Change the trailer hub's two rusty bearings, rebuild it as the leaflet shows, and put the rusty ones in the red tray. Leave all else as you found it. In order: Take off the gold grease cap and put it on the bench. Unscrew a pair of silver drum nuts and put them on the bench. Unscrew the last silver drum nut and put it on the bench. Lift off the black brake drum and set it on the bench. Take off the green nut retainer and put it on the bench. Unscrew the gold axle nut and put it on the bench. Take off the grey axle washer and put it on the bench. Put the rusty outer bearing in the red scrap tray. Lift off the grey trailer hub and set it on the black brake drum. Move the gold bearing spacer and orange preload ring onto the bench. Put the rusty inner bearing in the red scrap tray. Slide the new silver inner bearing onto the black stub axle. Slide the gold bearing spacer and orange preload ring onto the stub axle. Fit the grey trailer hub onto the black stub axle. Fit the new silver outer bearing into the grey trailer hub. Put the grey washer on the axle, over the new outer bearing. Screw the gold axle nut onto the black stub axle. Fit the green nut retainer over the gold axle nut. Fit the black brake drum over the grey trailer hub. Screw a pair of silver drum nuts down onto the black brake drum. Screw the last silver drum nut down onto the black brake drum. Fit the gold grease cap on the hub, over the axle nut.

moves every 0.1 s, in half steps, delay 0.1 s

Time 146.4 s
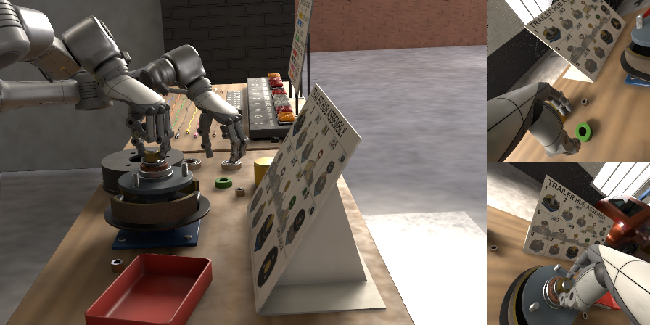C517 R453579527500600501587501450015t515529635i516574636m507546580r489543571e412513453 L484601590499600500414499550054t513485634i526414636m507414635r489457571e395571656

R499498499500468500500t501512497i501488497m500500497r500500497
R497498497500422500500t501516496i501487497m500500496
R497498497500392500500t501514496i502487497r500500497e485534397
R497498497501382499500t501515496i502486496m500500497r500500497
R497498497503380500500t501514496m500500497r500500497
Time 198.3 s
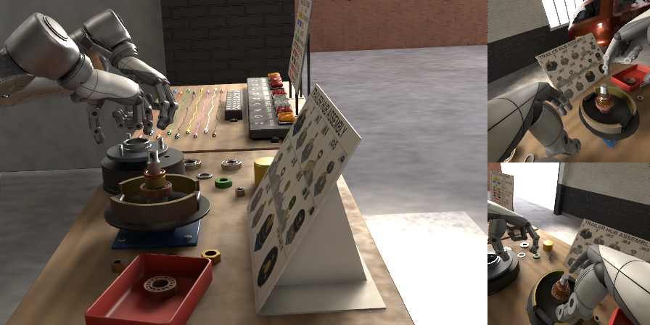C517 R443567518496594535596495526046t512508634i516594635m507547580r489544571e396532408 L446573562494596473406503533057t513486634i526411635m507414635r489457571e393565658

R518504379477484495500e434490445 L521482376532524489500t500497500i500502500m500501500r500500499
R518506379476484494500e437490454 L518484391525518491500t500500499i500501500m501500500r500500501
R518506382476484494500e441494461 L516486408517512494500t500499500i500502500m500499500r500500501
R520508383476484494500e445500465 L514490433508508494500t500501500m500499500
R520508386476484494500e451500470 L509494453503504497500
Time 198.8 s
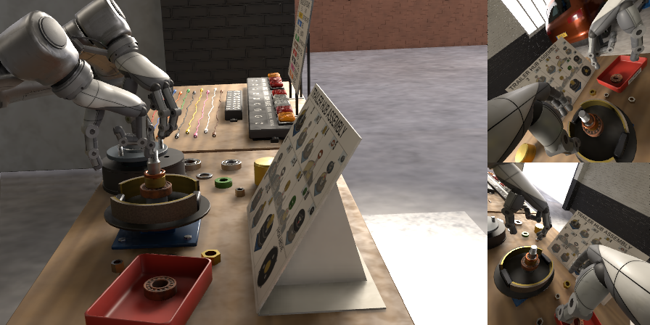C517 R448570486497599515591497540046t512508634i516594635m507547580r489544571e378530393 L452570534498600498413499549054t513484634i526413635m507415635r489457571e416554628

R516508396480488495500 L504496479
R513508411486492498500 L500496494499500499500
R510506432
R507502452496498499500
R504500473
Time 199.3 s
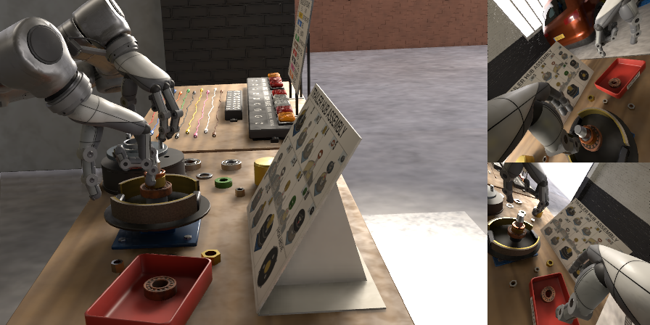C517 R452572461499600502587500549046t512508634i516594635m507547580r489544571e366530386 L454569527500600500414500551053t513484634i526414635m507414635r489457571e419553621

hold
hold
hold
hold
hold
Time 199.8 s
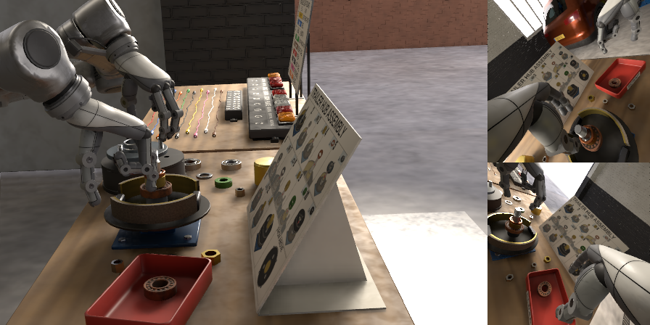C517 R453572457500600501587500550046t512508634i516594635m507547580r489544571e364530386 L454569527500600500414500551053t513484634i526414635m507414635r489457571e419553622

R497498506 L499498504
R499498507
hold
L497500503
hold
hold
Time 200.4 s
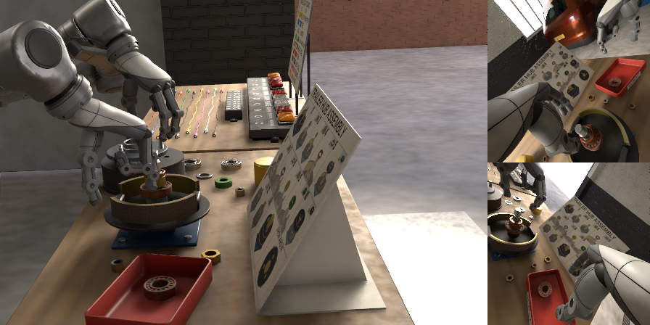C517 R453572457500600501587500550046t512508634i516594635m507547580r489544571e365530386 L454569527500600500414500551053t513484634i526414635m507414635r489457571e418553622

L497514503
L497536503
R497498503 L497552503
L499558501
L499560501
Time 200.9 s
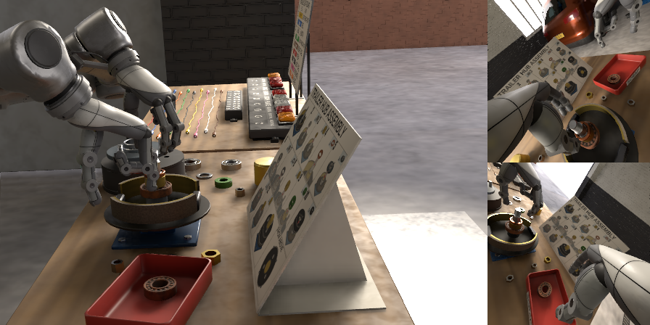C517 R453572458500600501587500550046t512508634i516594635m507547580r489544571e365530386 L454577528500600500414500551053t513484634i526414635m507414635r489457571e418557623

L497560503t500499500i500501500m500501500
L497554503t501496500i500505500m500505500
L497544503t501492500i500508500m500508500
L499528501t502490500i500510500m500510500
L499512501t502490500i500511500m500511500
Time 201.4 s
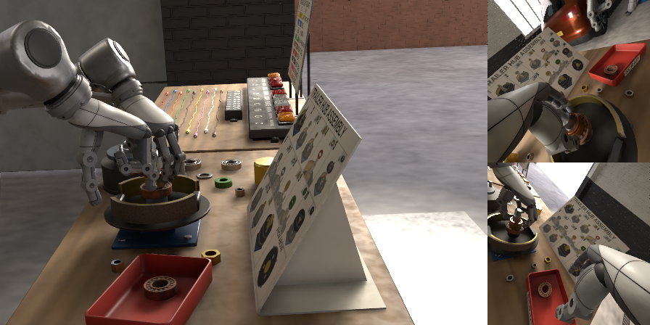C517 R453572458500600501587500550046t512508634i516594635m507547580r489544571e365530386 L454591528499600500414500551042t514479634i526420635m507420635r489457571e417567625

Lt501491500i500505500m500505500
Lt500501500i500501500m500501500
Lt500495499i499503499m500502499r500500499
Lt501490497i499506498m500505497r500500497
Lt501486497i499507498m500507497
Lt501487497r500500497
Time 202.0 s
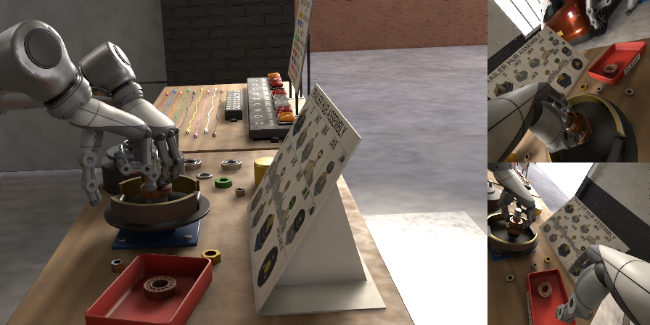C517 R453572457500600501587500550046t512508634i516594635m507547580r489544571e365530386 L454591528500600500414500551033t514475634i526426635m507426635r489457570e417568625

Lt501486497i499508498m500507498r500500497
Lt501486497r500500497
Lt501486497r500500497
Rt500499500i501502500m500500502 Lt501486497r500499497
Rt499494501i503507501m499503519 Lt501486497r500499497
Rt498488500i506510501m498518540 Lt501486497r500499497
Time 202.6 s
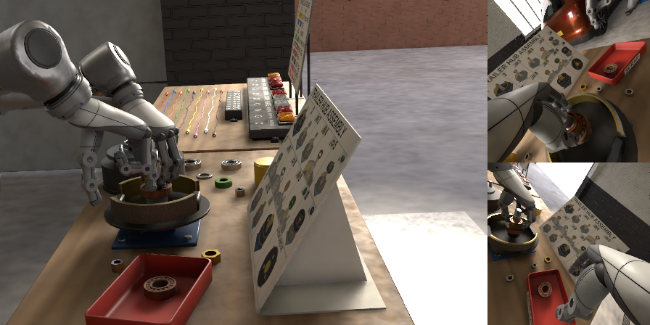C517 R453572458500600501587500550046t512508634i516594635m507547581r489544571e365530386 L454591528500600500414500551032t514475634i526426635m507426635r489456565e417568625

Rt498485499i507515499m499553550 Lt501486497
Rt498488498i506512499m501556536 Lt501486497r500499498
Rm502543513 Lt501486497
Rm501522501 Lt501486497r500499499
Lt501486497r500499499
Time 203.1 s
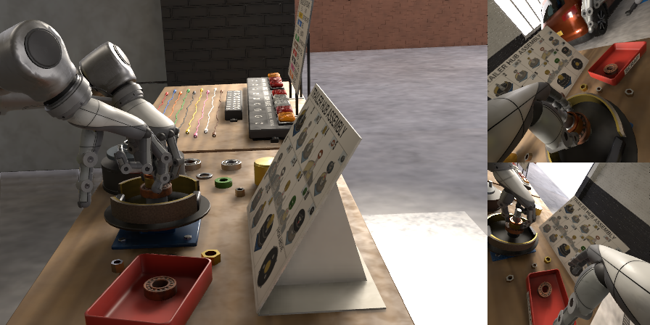C517 R453572458500600501587500550100t509491633i525613635m506603636r489544571e365530386 L454591528500600500414500551032t514475634i526426635m507426635r489455561e417568625

Lt501486497m499506499
Rt501504501i500497501m500499500 Lt501486497
Rt501508501i500493501m500494500 L496494502t501486497
R499498501500498500500t502511501i500490501m500491500 L497488503t501486497
Rt502511500i500489500m500489500 L499468501t501486497
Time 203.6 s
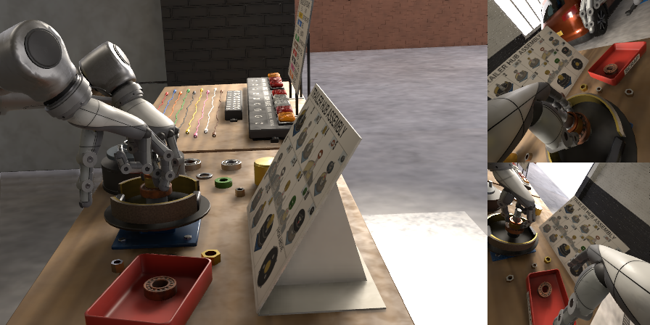C517 R453572458500600501587500550096t510496634i525607636m506608635r489544571e365530386 L454591528500600500414500551032t514475634i526426635m506426635r489454560e417568625

Rt501504500i501491500m500490500 L499448501t501486497
Rt501504500i501497500m500495500 L496430502t501486497
Rt500503500i500501500m501500500 L496424502t501486497
Rt500506500i500501500m500501500r500500499 L499420501t501486497i499507499
R497498503t500501500i500499500m500498500r500500501 L500422503t501486497
